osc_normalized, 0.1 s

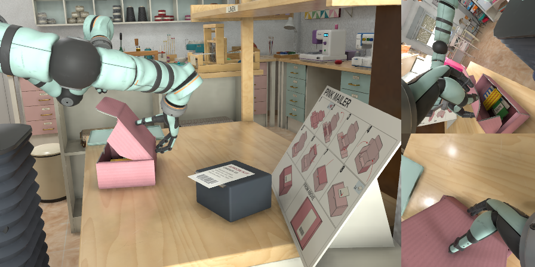R 495 1 876, -79 44 -43, 54 15 -83, 80, tips 12 -7 104, 18 85 106, 3 85 105. L 380 78 996, 17 -18 -97, 15 98 -15, 15, tips 12 -26 104, 18 -54 105, 3 -53 105. Base. Camera 458 -1001 1142, 17 95 -26, 98 -18 -3

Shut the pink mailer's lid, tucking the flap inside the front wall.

[0.000, 0.000, 0.000, 0.000, 0.000, 0.000, -0.98, 0.000, 0.000, 0.000, 0.000, 0.000, 0.000, 0.000, 0.000, 0.000, 0.007, -0.062, 0.012, 0.110, -0.015, 0.032, 0.61, 0.000, 0.000, 0.000, 0.000, 0.000, 0.000, 0.000, 0.000, 0.000, 0.000, 0.000, 0.000]
